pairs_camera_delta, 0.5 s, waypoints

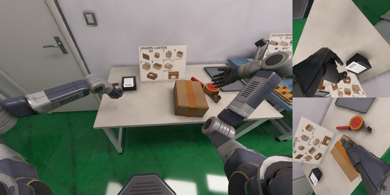R 335 -125 557, -83 -6 56, 55 10 83, 29, tips 56 104 74, 27 143 96, 5 154 102, -18 145 97, -40 123 85. L -186 -67 685, 20 -51 84, -9 -86 -50, 11, tips 15 -28 124, 15 -65 125, 6 -44 74, -10 -40 66, -21 -39 59. Base. Head -3 47. Camera 1378, 0 -68 -73

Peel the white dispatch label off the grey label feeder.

R: position x=+0 y=+0 z=+0 grip=+1 thumb thumb_x=+0 thumb_y=+1 thumb_z=+0 index index_x=+0 index_y=+0 index_z=+0 middle middle_x=+0 middle_y=+0 middle_z=+0 ring ring_x=+0 ring_y=-1 ring_z=+1 little little_x=+0 little_y=+0 little_z=+0 | L: position x=+20 y=+13 z=+88 rotation rx=+2.8 ry=+0.1 rz=+11.7 grip=-1 thumb thumb_x=+0 thumb_y=-2 thumb_z=+0 index index_x=+0 index_y=+1 index_z=+0 middle middle_x=+0 middle_y=+0 middle_z=+0 little little_x=+0 little_y=+0 little_z=+0 | base forward=+0 left=+0 turn_left=+0.0
